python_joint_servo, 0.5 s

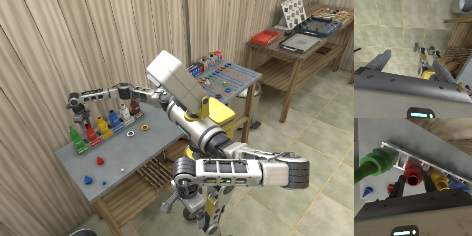R joints 76 68 -70 51 81 -93 25, 444 -599 147, 0 0 -100, -69 -72 0, 45. L joints 3 122 22 118 130 -94 35, 303 317 360, 0 0 -100, 0 -100 0, 110. Torso joints 477. Base. Camera 493 656 1095, -36 -67 -65, -83 54 -9
right.servo_j([1.327, 1.188, -1.214, 0.891, 1.420, -1.615, 0.444])
right.gripper.move(0.045)
left.servo_j([0.051, 2.134, 0.385, 2.065, 2.270, -1.639, 0.617])
left.gripper.move(0.110)
torso.move(0.477)
base.move(0.000, 0.000, 0.000)

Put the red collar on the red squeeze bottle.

right.servo_j([1.326, 1.181, -1.217, 0.884, 1.414, -1.616, 0.443])
right.gripper.move(0.058)
